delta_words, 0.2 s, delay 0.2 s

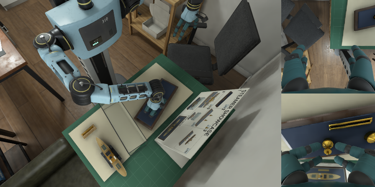R 83 827 305, 8 99 -7, 67 0 74, 28, tips 18 -22 109, 19 22 109, -19 22 109, -19 -22 109. L 241 603 679, 0 100 0, -72 0 -69, 112, tips 19 66 131, 19 -66 131, -19 -66 131, -19 66 131. Base. Camera 1687, 0 90 44, 100 0 0

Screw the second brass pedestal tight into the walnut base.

R right 4 away 18 ccw 62 close 1t500500500i500500500m500500500r500500500 L right 0 tipaway 0 B500500500
